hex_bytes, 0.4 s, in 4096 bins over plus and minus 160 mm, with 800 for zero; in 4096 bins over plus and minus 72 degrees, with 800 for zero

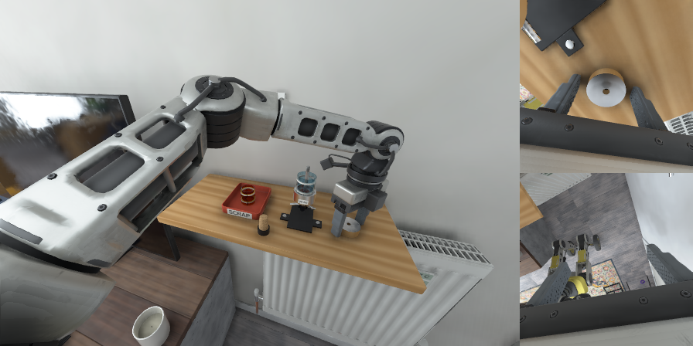R 486 -29 -10, 0 100 0, 88 0 -47, 110. L 213 304 308, 0 100 0, 89 0 45, 72. Base. Head 28 28. Camera 1270, 0 47 88, 100 0 0

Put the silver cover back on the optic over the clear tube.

8008008008008008000007FB801801800800800A2C800800800800800
